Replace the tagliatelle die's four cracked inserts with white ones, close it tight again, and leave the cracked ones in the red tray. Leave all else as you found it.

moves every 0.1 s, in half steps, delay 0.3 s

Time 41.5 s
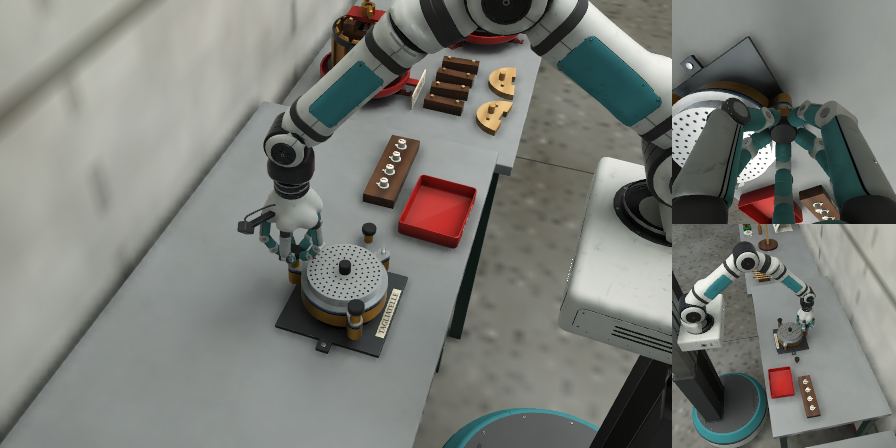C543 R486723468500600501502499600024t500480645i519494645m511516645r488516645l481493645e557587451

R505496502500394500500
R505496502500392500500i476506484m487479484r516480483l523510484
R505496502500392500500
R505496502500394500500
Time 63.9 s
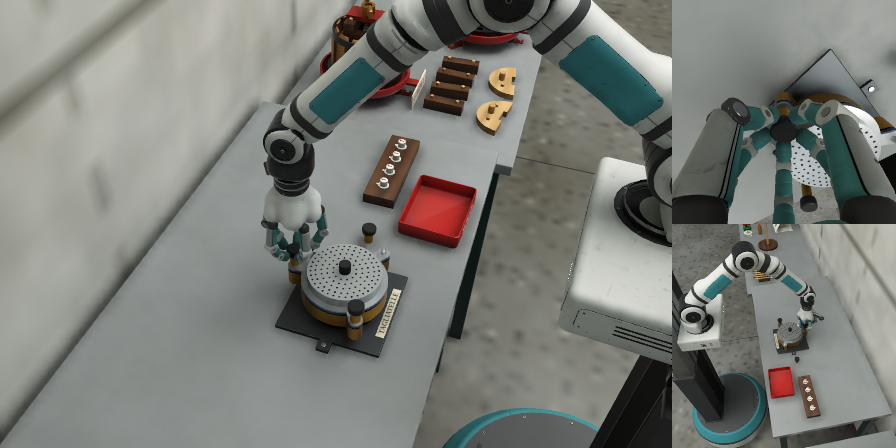C543 R486721467500600500590500456028t500478646i521494646m512518646r487517646l479493646e557587451

Rt500492501i508497501m505506501r495508501l491497500
R503498501500506500500r497505501l494498501
R503498501500540500500r499502501
R503498501500578500500m501501501
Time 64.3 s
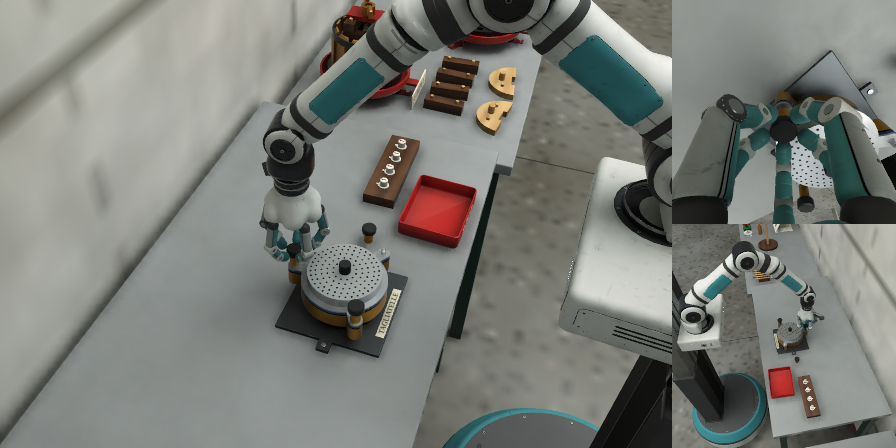C543 R486721468500600500590500456038t500472645i525492645m516522645r484522645l474492646e557587451

R503498501501598502500
R503498501501604502500
R503496501500604500500
R503498501500604500500
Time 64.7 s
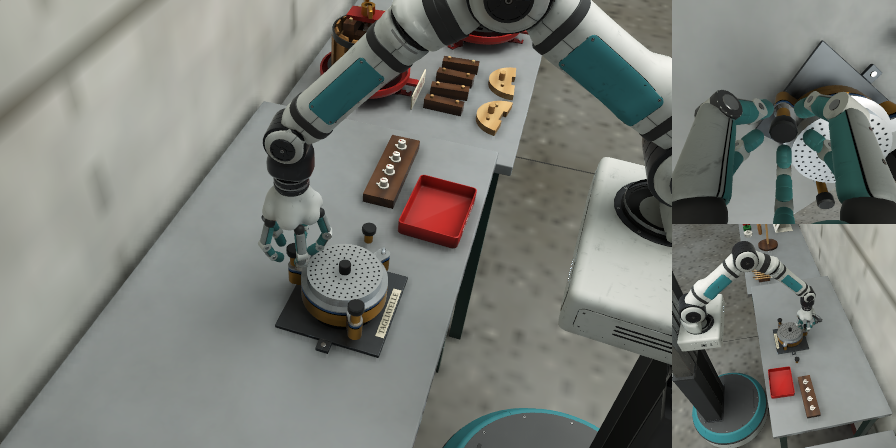C543 R486721467500600500567500425046t500469646i529490646m518525646r482525646l470490646e557587451

R503498501500604500500
R503498501498604501500
R503498501498604501500
R503498501500602500500
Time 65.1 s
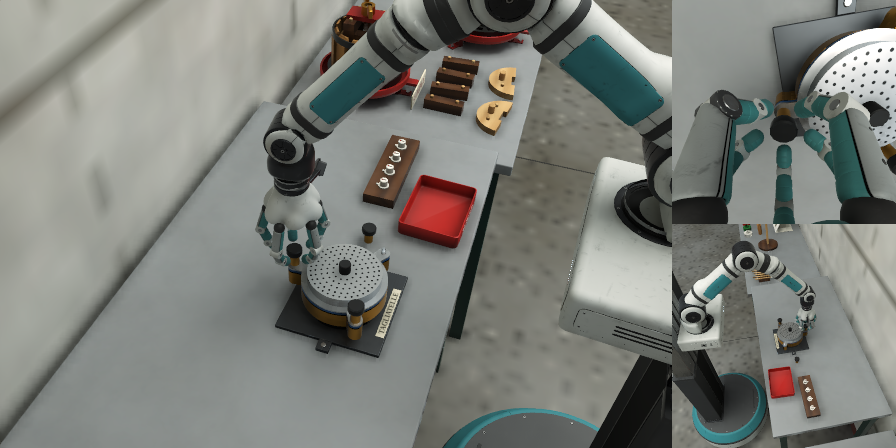C543 R486721467500600500495500400046t500469646i529490646m518525647r482525646l470490646e557587451

R503498501500602500500
R503498501500604500500
R503498501500604500500
R503498501500604500500
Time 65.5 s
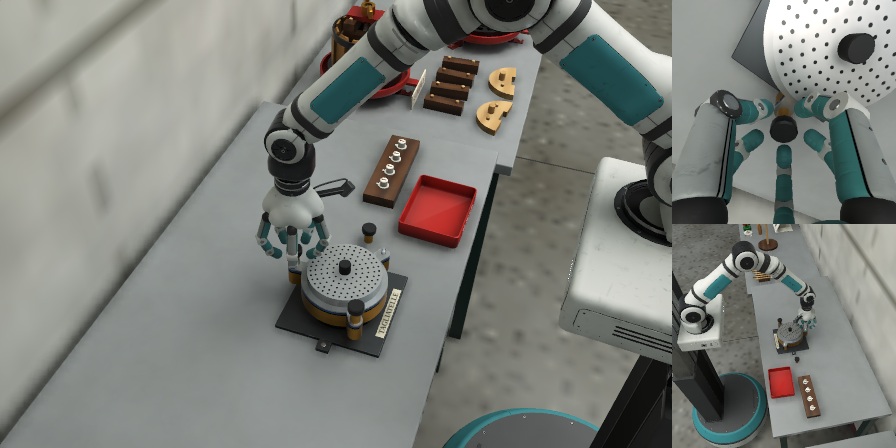C543 R486721467500600500428500431046t500469646i529490646m518525647r482525646l470490646e557587451

R503498501500604500500t500502500i498501500m498498500r501499500l502501500
R503498501500604500500t500505500i495502500m496495500r503496500l505502500
R503498501500604500500t500509500i492503500m494492500r505493500l508503500
R503498501500604500500t500510500i490503500m497495500r506491500l510503500
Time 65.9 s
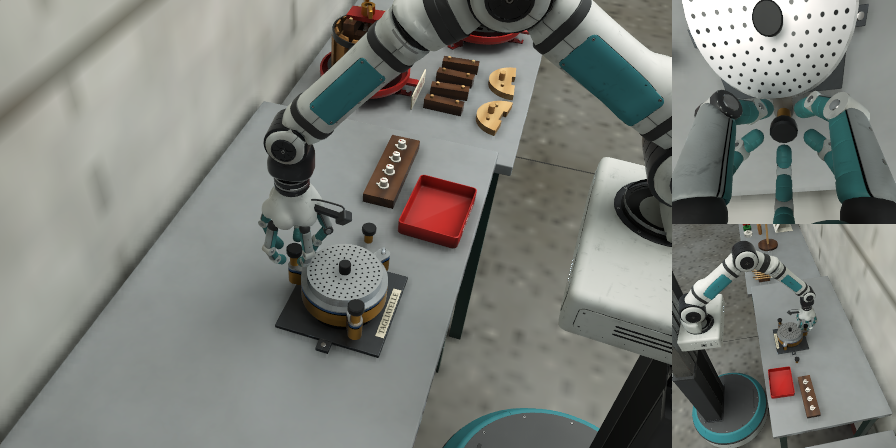C543 R486721467500600500400500502046t500469646i529490646m518525647r482525646l470490646e557587451

R503498501500596500500t500505500i495501500m497495500r503496500l505502500
R503496501501560502500t500504500i495501500m497496500r503496500l505502500
R504496503499514503500t500506497i491503495m493491495r506492495l509503495
R504498503498458501500t500514492i481507488m487483487r512482488l520506488
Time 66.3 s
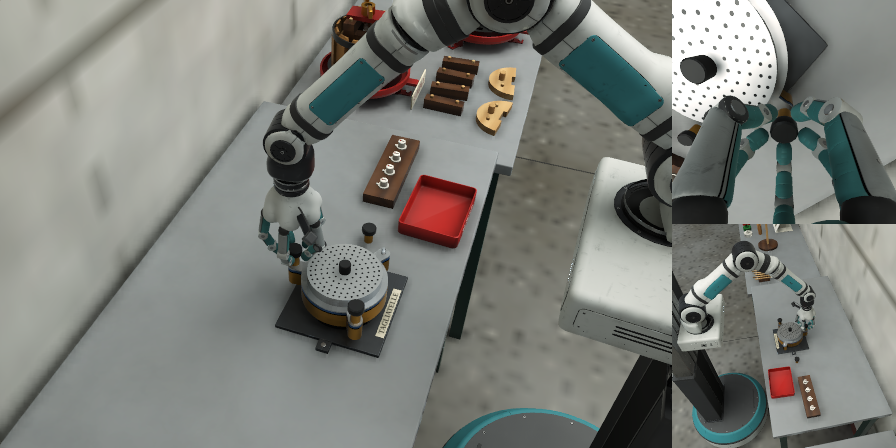C543 R486721467501600500429500571029t500478647i521493647m514519647r487518647l478493647e557587451

R503498501500418500500t500517489i477509484m484480483r514479484l523507484
R503496501500400500500t500517489i477508484m485479483r514479484l523508484
R503494501500396500500t500518489i475508483m484477482r516478483l525508483
R503494501500396500500r516478482
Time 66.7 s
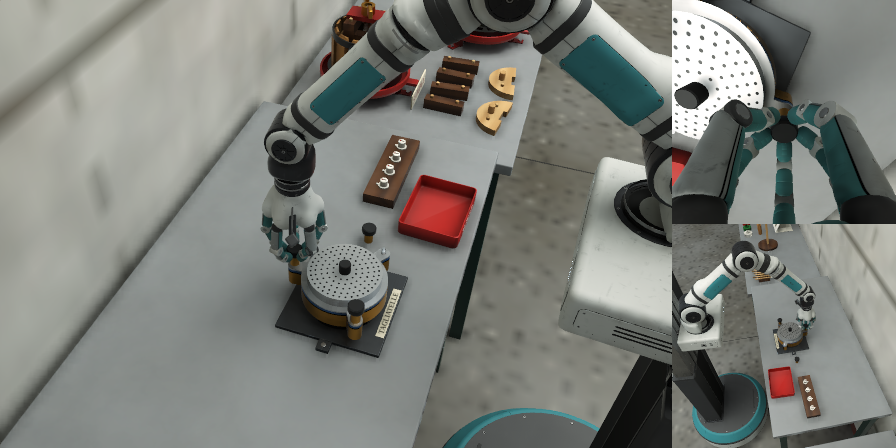C543 R486722467500600500426500567024t500480646i519494646m512516646r488516646l481494646e557587451

R503494501500396500500l525509483
R503494501500396500500
R503494501500396500500
R503494501500396500500
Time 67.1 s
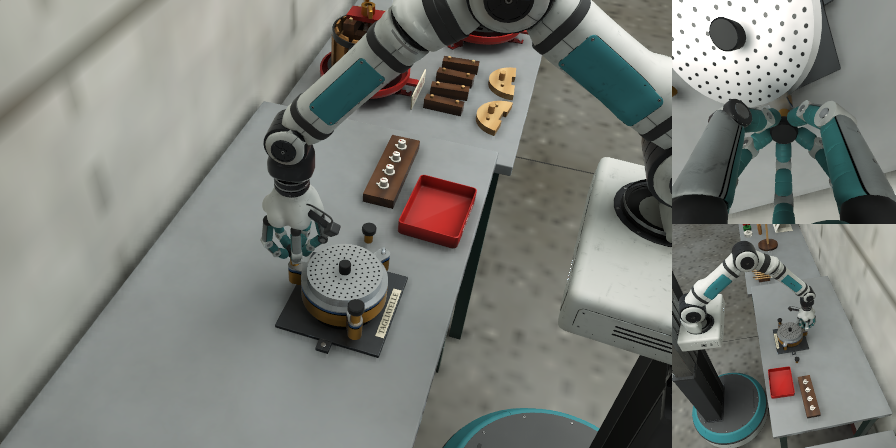C543 R486722467500600500400500497024t500481645i518494645m511516646r488516646l481493646e557587451

R503494501500396500500
R503494501500396500500
R503494501500396500500
R503494501500396500500
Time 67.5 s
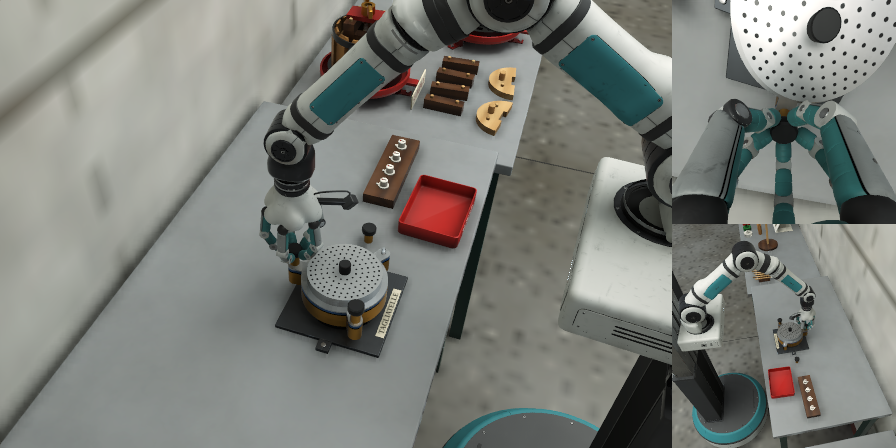C543 R486722467500600500430500428024t500481645i518494645m511516646r488516646l481493646e557587451

R503494501500396500500
R503494501500394500500
R503492501500394500500
R503494501500394500500
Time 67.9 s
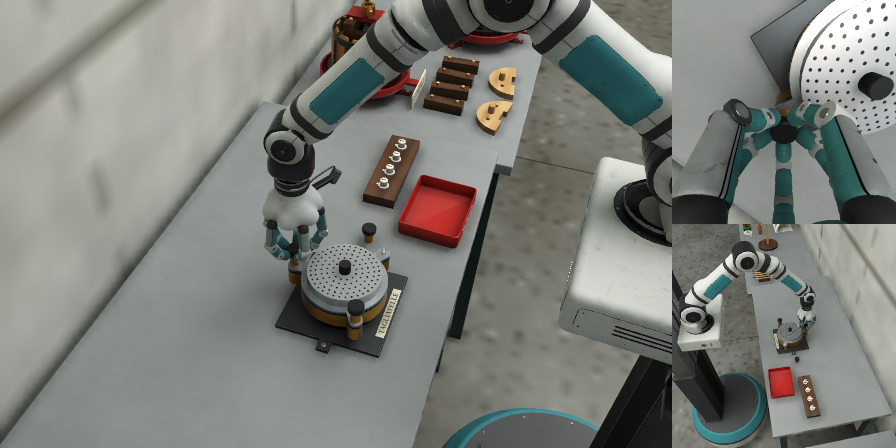C543 R486722468500600500500500400024t500481645i518494645m511516646r488516646l481493646e557587451

R503496501500392500500
R503496501500408500500
R503496501498450501500
hold
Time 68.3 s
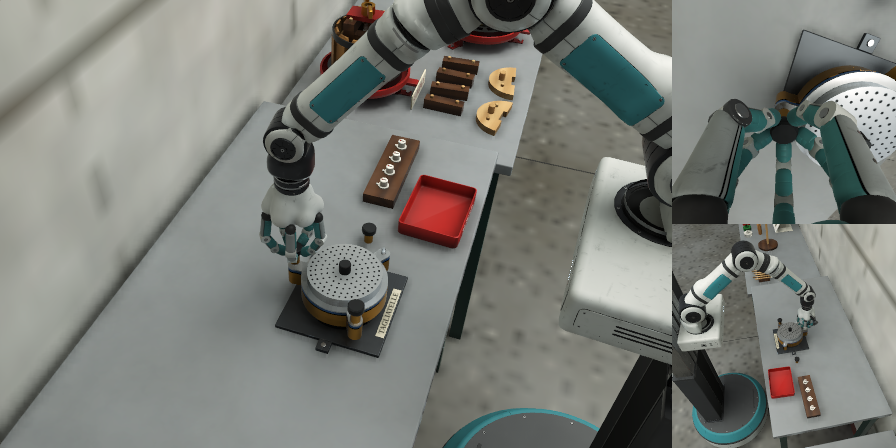C543 R486721467500600500571500430024t500481645i518494645m512516646r488516645l481494645e557586451

R504498503500498500500
Rm485477482r516479483
hold
R503490501500504500500
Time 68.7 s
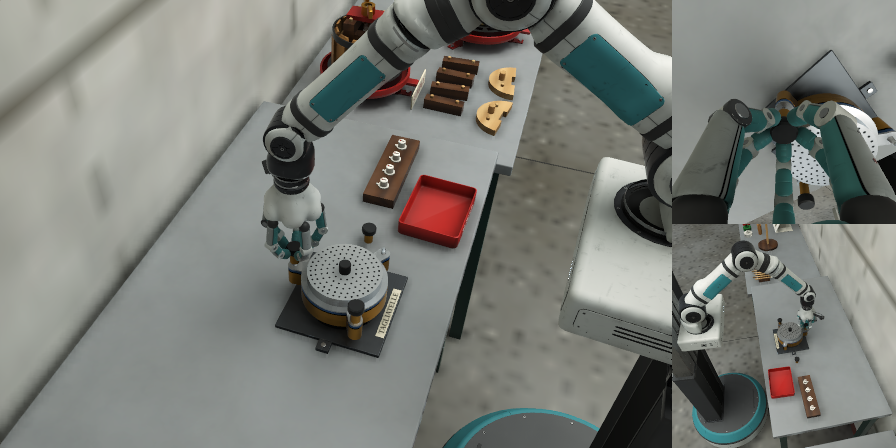C543 R486720467500600500590500456024t500481645i518494645m512516646r488516645l481494645e558586451

R503472501500508500500
R502454499500520500500
R499442498500544500500
R487442496500568500500
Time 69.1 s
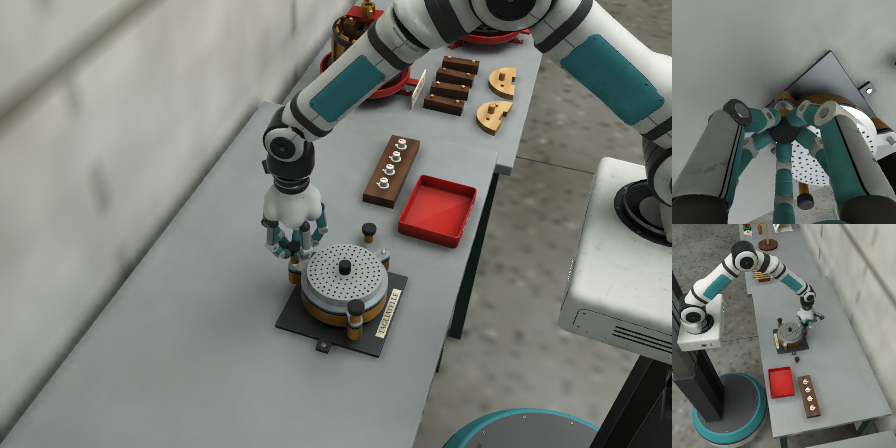C543 R486719468500600500589500455024t500481645i518494645m512516646r488516646l481494645e559585451

R460458489500582500500
R440480480500590500500
R429498476500594500500
R433514479500596500500
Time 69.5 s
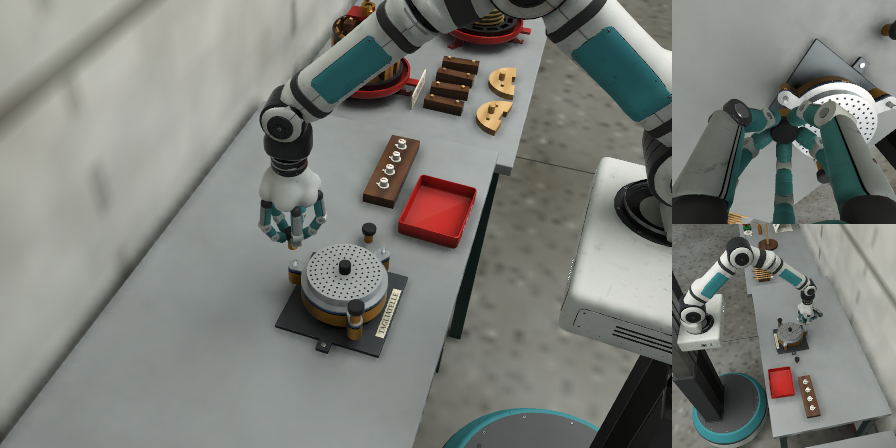C543 R484708467500600500566500425024t500481645i518494645m512516646r488516646l481494645e561582449

R446536483498596501500
R462556488499596503500
R476568492501596502500
R484572495501596502500
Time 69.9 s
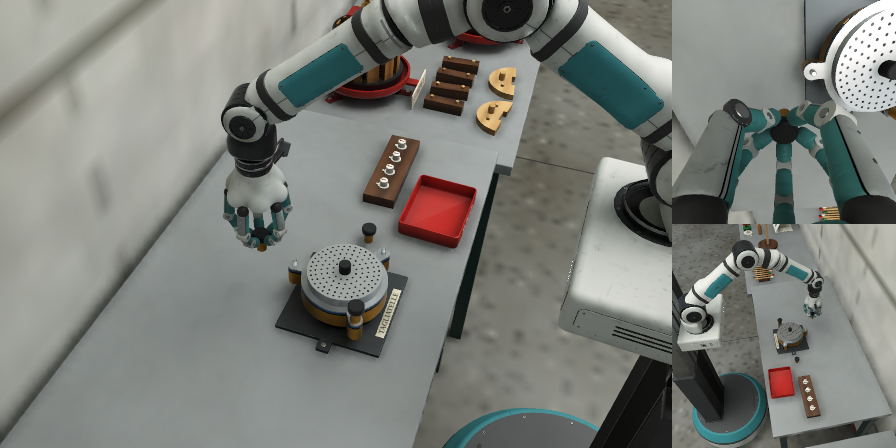C543 R469709462501600500502500400024t500481645i518494645m512516646r488516646l481494645e552593448

R491574496501596502500
R497572499500588500500
R500566500498564501500
R501554502499540503500t500511494i485505491m490485490r510486491l516506491
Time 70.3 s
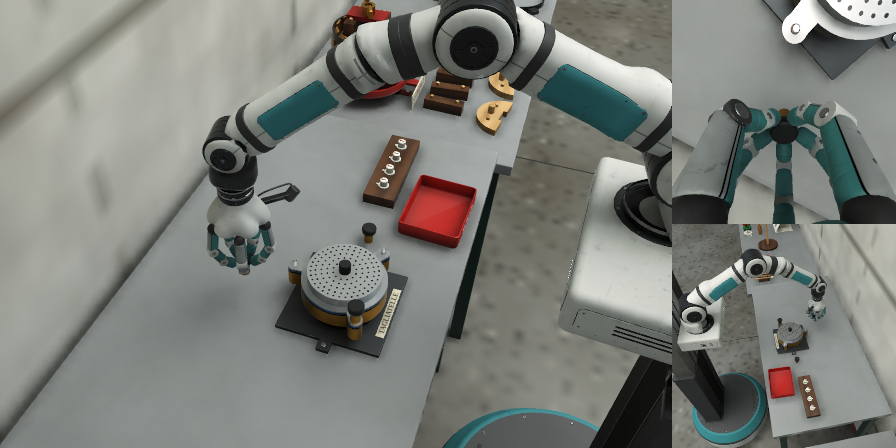C543 R463725460500600500436500423024t500481645i518494645m512516646r488516646l481494645e546605447

R503538501501518502500t500502499i497501499m498497499r502497499l503501499
R503520501t500499500i501500500m500501500r500501500l499500500
R504508500
Rt500500499m500500499r500500499l500500499
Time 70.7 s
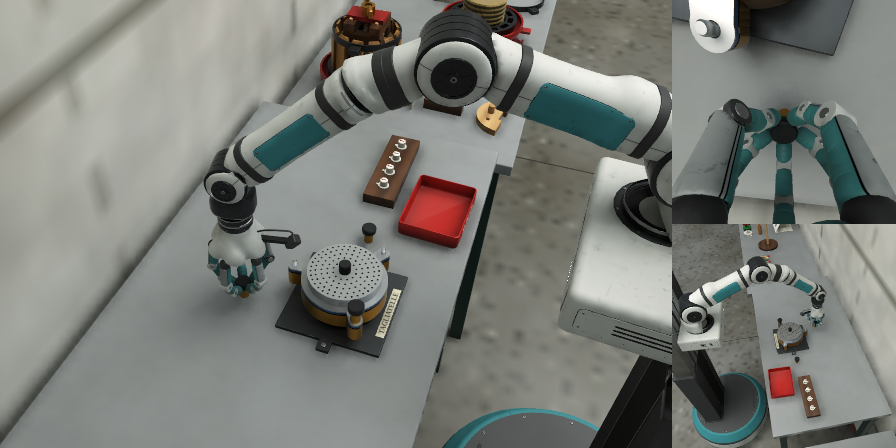C543 R462738460500600500410500456024t500480645i519494646m512516646r488516646l481494646e543613448

Rt500499499i500500499m500500499r500500499l500500499
Rt500496499i503499499m502503499r498503499l497499499
Rt500491501i509497500m506508500r495507500l491497500
R503484501500504500500t500491502i510497501r494508501l490497501
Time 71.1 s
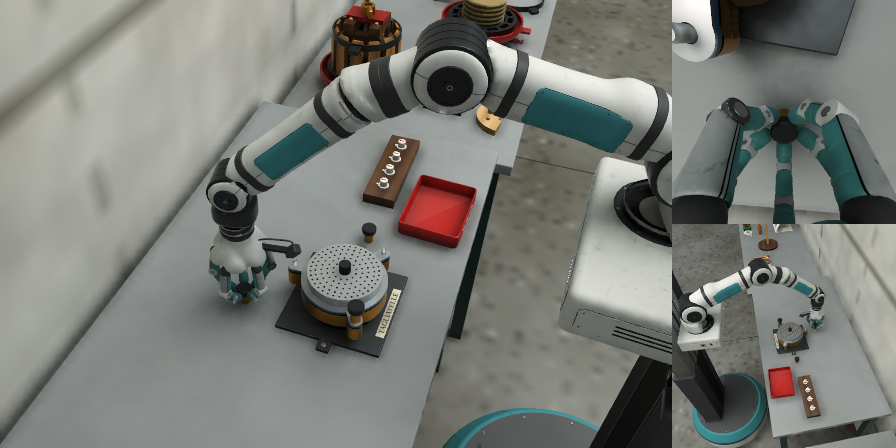C543 R463740460500600500410500456028t500478646i521493646m513518646r487518646l479493646e542614448

R503464501500508500500t500494501i507498501r496506501l493498501
R503440501500528500500l497499501
R503424501500558500500t500499500r499501500
R503416501500582500500
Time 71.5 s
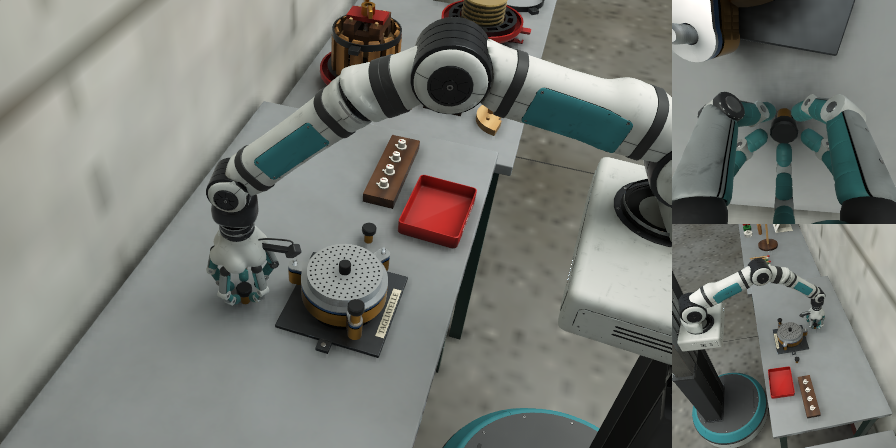C543 R463738460500600500409500458045t500470646i528491646m518525646r482524646l471491646e543612448

R503416501498592501500
R513424495498596501500
R530436489500596500500
R550454479499596498500
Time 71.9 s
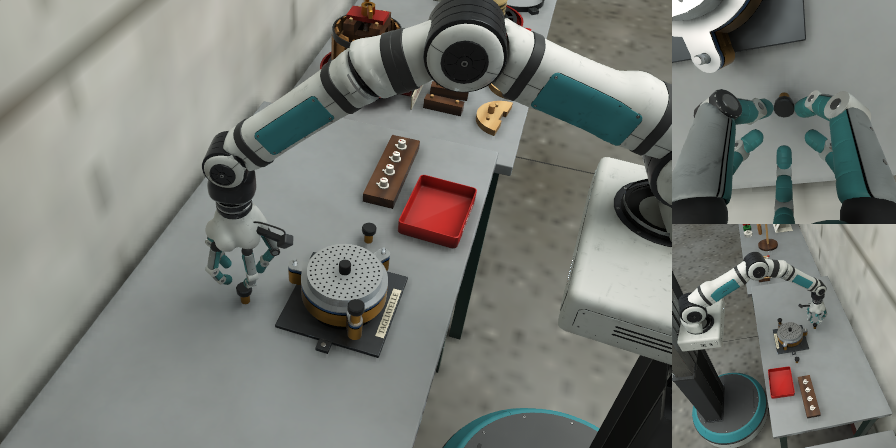C543 R463723460500600501400500503048t500468646i530490646m519526646r481526646l470490647e547601447

R564470471499596498500
R572484469500598500500
R574492468500598500500
R575496467500598500500
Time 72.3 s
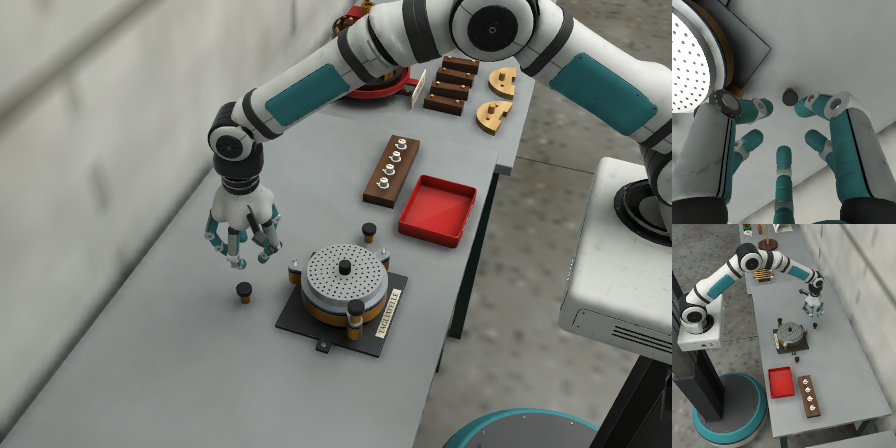C543 R470711456500600500426500568048t500468646i530490646m519526646r481526646l470490647e555589445

R575498467500600500500
R575498467500600500500
R574498468499598498500
R573498467497598499500
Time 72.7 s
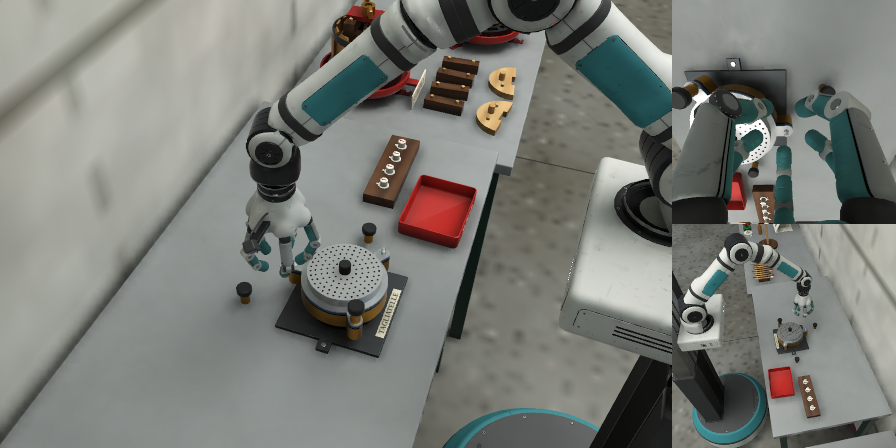C543 R485710449500600501490499600048t500468646i530490646m519526646r481526646l470490647e563578441

R574502468498600501500
R574510468500598500500
R571518467499594498500
R555532476499576498500t500504500i497501500m498497500r502498500l504501500
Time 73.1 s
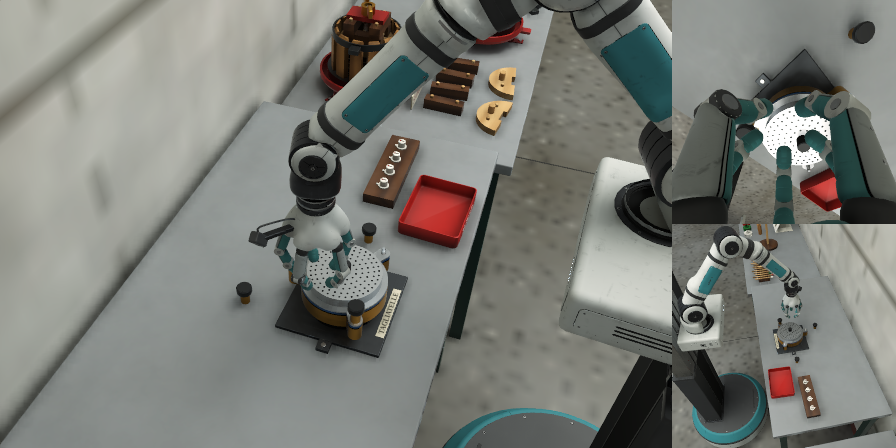C543 R501710442500600500560500580048t500468646i530490646m519526646r481526646l470490647e571571438

R530544489500552500500t500507500i494502500m496495500r504495500l507502500
R512546498500528500500t500510500i491503500m494492500r506492500l510503500
R504538500t500505500i490503500m494491500r506491500l507502500
R503522501500502500500t500505500i496501500m497496500r503496500l505502500
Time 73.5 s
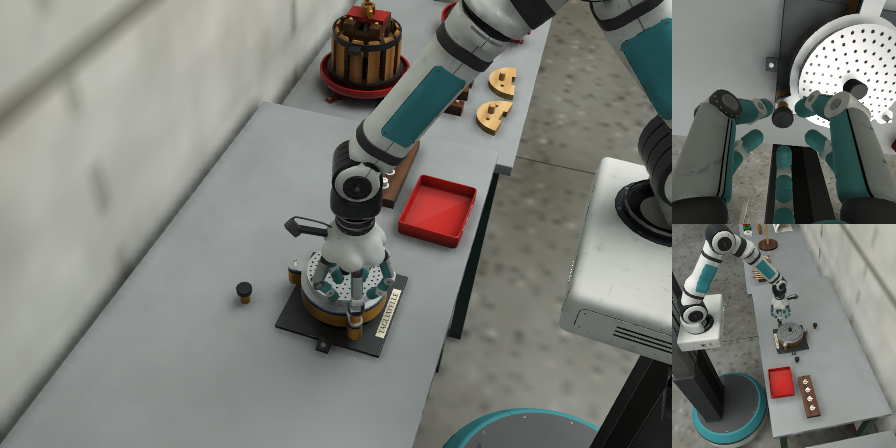C543 R514715436500600500595500531046t500470647i529491646m518525646r482525646l471491647e572570436

Rt500504500i496501500m497496500r503496500l504502500
Rt500504498i495502497m497495497r503496497l506502497
Rt500509495i487504493m492489493r508489493l514504492
Rt500514492i480507488m488483488r512484488l520507487
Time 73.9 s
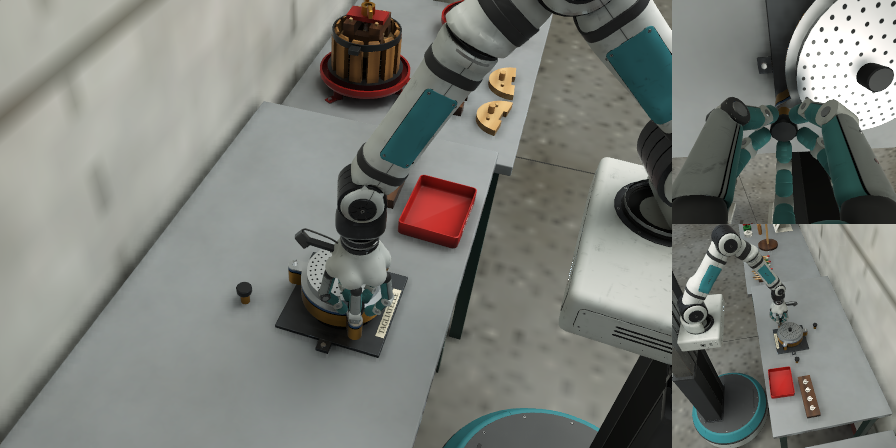C543 R514722435500600500597500523028t500478647i521493647m513518647r487518647l479493647e568573435

R503498501500472500500t500514492
R503496501500430500500m489485489
R503496501500402500500i482506489
R503496501500394500500t500514492i480506488m488484488r511484489l520506488
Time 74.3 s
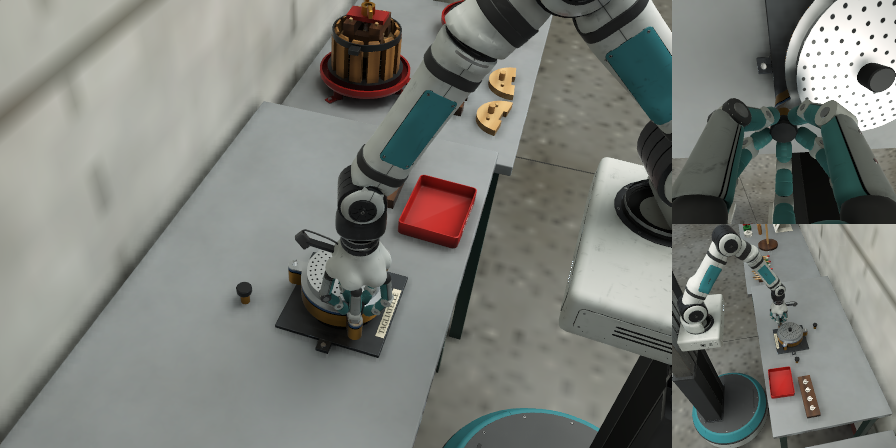C543 R514723435500600500597500525024t500479646i519494646m512516646r488516645l481494646e568573435

R503496501500394500500t500517491i477507485m486480485r514481486l524508485
R503496501498394501500t500519489i474508482m484478482r515479483l526508482
R503496501498392501500i474508483
R503496501500392500500
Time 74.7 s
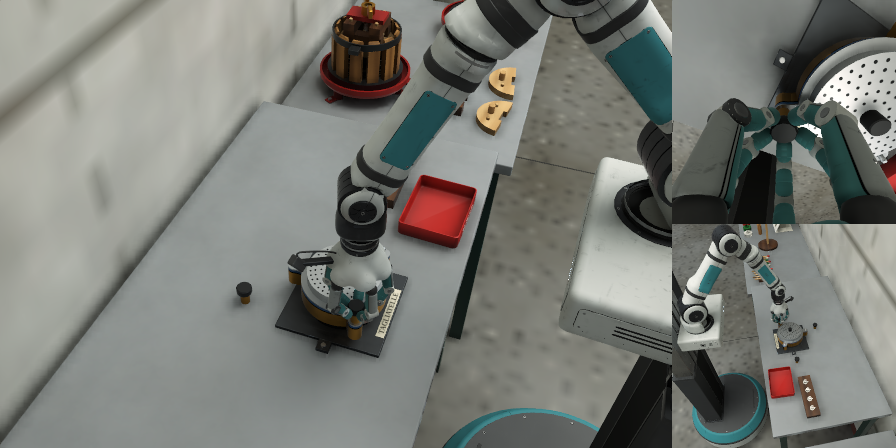C543 R514723435500600501557499582024t500480646i519494645m512516646r488516645l481494646e568573435

R503496501500394500500r515479484
R503496501500394500500
R503496501500394500500
R503496501500392500500
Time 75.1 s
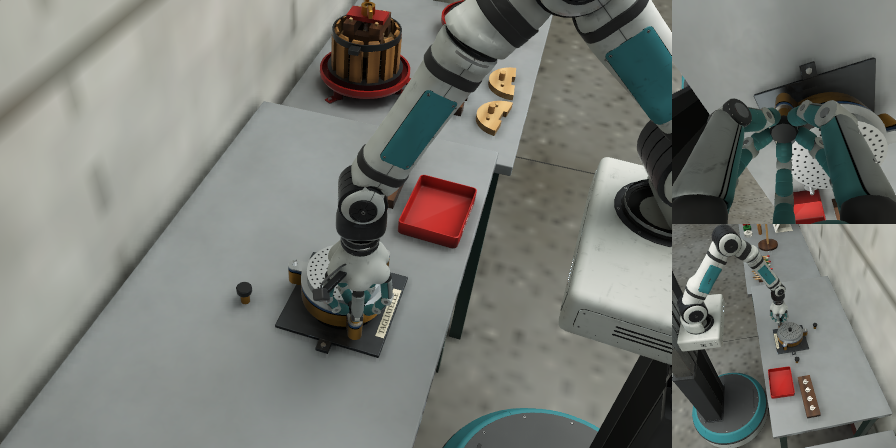C543 R514723435500600500482500598024t500480646i519494645m512516645r489516645l481494646e568573435

R503496501500392500500
R503496501500394500500
R503496501500394500500
R503496501500394500500
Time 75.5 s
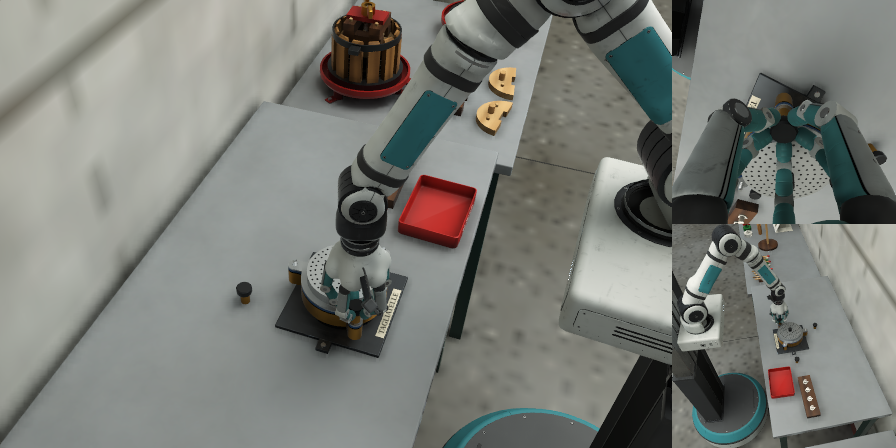C543 R514723435500600500417500556024t500480646i519494645m512516645r489516645l481494646e568573435

R503496501500394500500
R503496501500394500500
R503496501500392500500
R503496501500392500500
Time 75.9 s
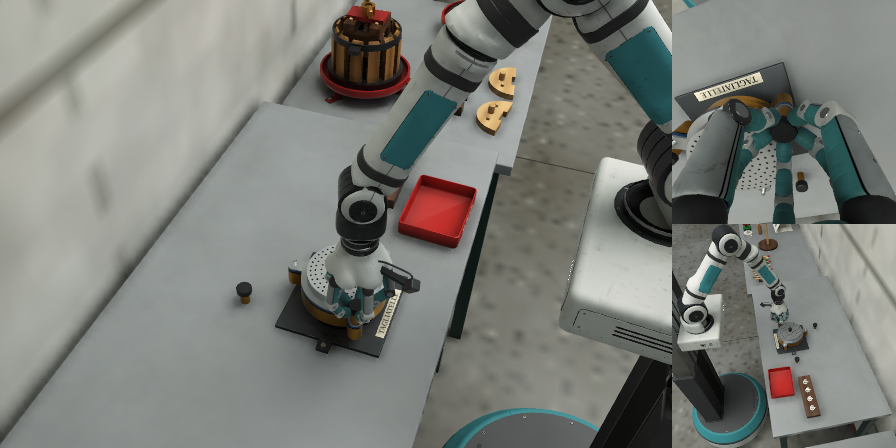C543 R514722435500600500402500481024t500480646i519494645m511516645r488516645l481494646e568573435

R503496501500394500500
R503496501500394500500
R504496503500394500500
R504496503500394500500
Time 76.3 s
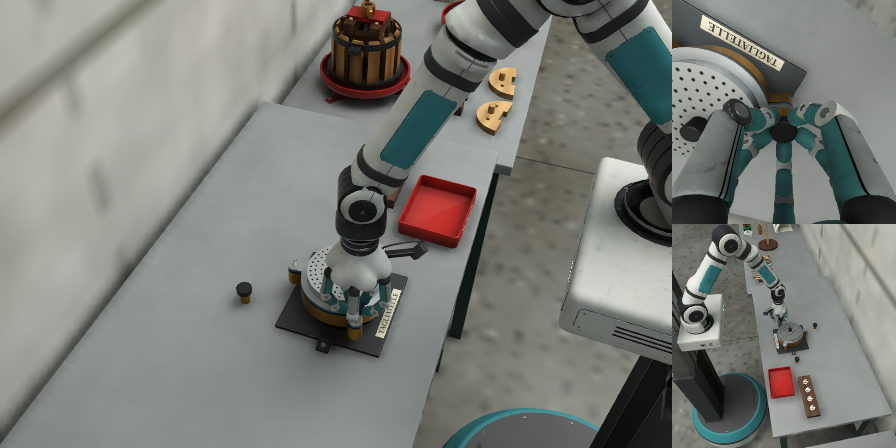C543 R514722435500600500445500417024t500480646i519494645m511516645r488516645l481494646e568573435

R503496501500392500500
R503496501498392501500
R503496501498394501500
R503496501500394500500t500512494i484505491m490486491r510487492l516505491
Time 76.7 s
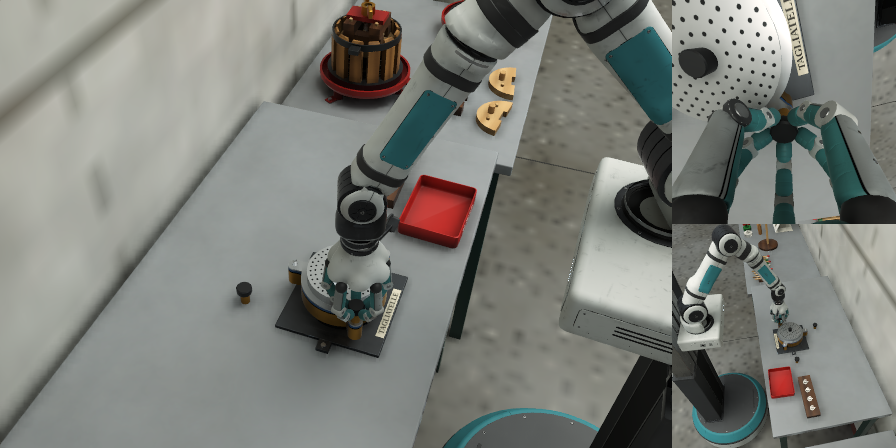C543 R514722435500600500520500402024t500480646i519494645m511516645r488516645l481494646e568573435

R503496501501392502500t500502499i497501499m498497499r502498499l503501499
R503496501500406500500t500499500i501500500m500501500r500501500l499500500
R503496501500446500500
Rt500500499i500500499m500500499r500500499l500500499
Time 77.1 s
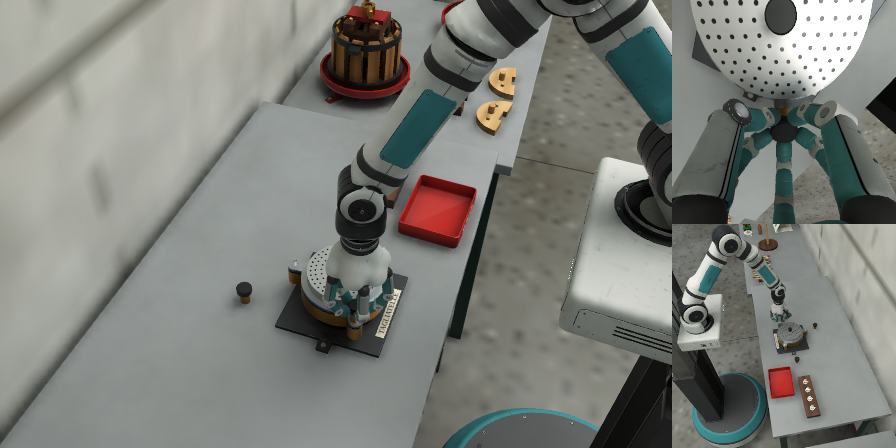C543 R514722435501600500584500446024t500480646i519494645m512516646r488516645l481494646e568573435

Rt500499499i500499499m501500499r500500499l500500499
Rt500496499i503498499m502502499r498503499l497499499
Rt500491500i508497500m506507500r495507500l491497500
Rt500493501i508497501r495507501
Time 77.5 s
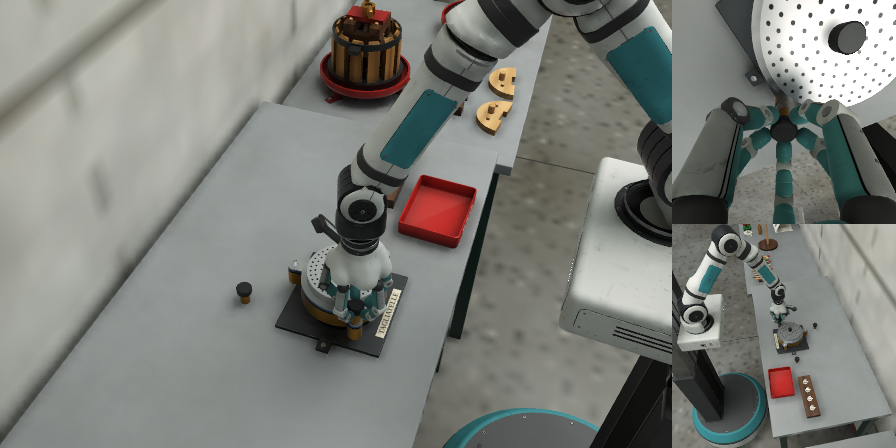C543 R514722435500600500597500477028t500478646i521494646m513518646r487518646l479493646e568573435

R503498501500506500500m504505501l494498501
R503498501500544500500i502499501
R503498501500584500500
R504498503500602500500
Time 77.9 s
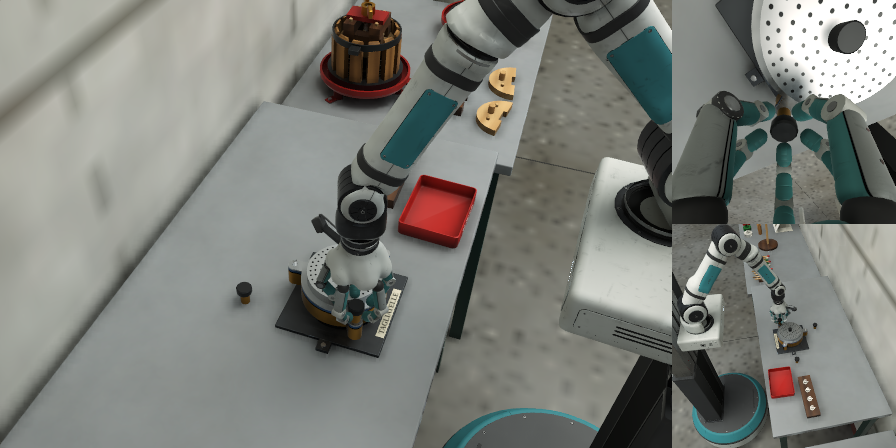C543 R514722435500600500597500476043t500470646i528491646m517524646r483524646l472491646e568573435

R504498503500606500500
R503498501500606500500
R503498501501606502500
R503498501501606502500
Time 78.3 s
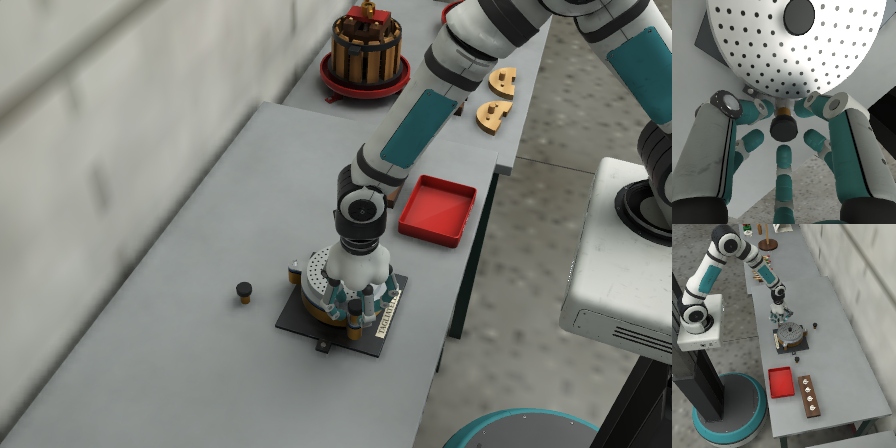C543 R514722435501600500567500425045t500469646i529490647m518525646r482525646l471490646e568573436

R503498501500608500500
R501498502500608500500
R501500502500606500500
R503500501498606501500
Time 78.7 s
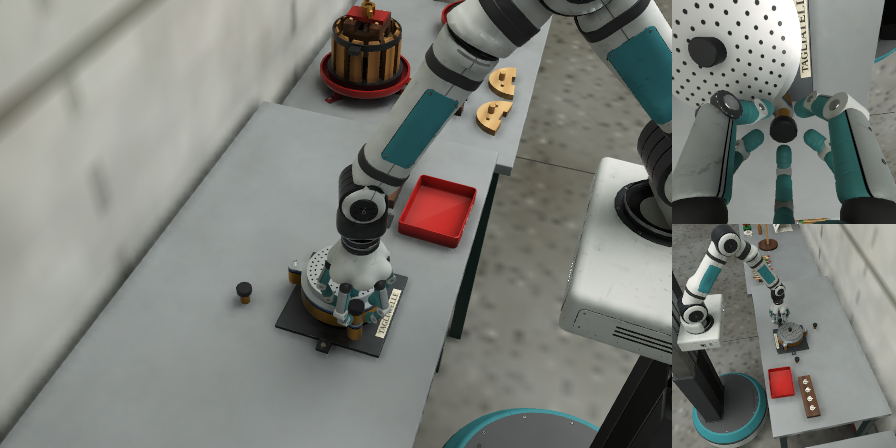C543 R514722435500600500494500400046t500469646i529490647m518525646r482525646l471490646e568573435

R503498501498606501500
R503496501500606500500
R503498501500606500500
R503498501500606500500
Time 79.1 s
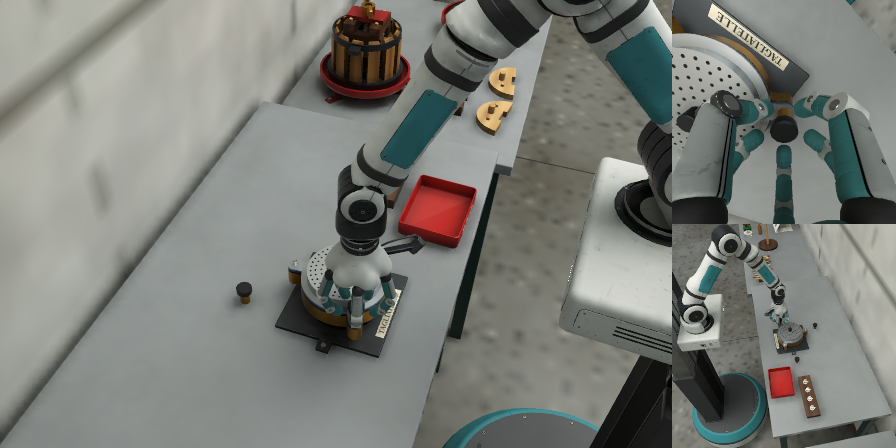C543 R514722435500600500424500435046t500469646i529490647m518525646r482525646l471490646e568573436

R503498501500606500500
R503498501500606500500
R503498501500606500500
R503498501500608500500
